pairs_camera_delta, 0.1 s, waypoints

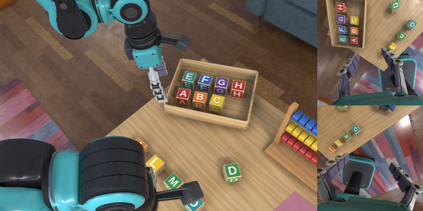R -17 211 520, 11 55 83, -5 84 -54, 116. L 8 -55 739, 23 52 82, 0 84 -54, 70. Camera 1264, -11 -55 -83

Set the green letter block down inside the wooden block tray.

R: position x=-1 y=+17 z=-12 rotation rx=-0.1 ry=+0.1 rz=+0.0 | L: position x=+49 y=+71 z=-13 rotation rx=-0.6 ry=+3.9 rz=-5.5
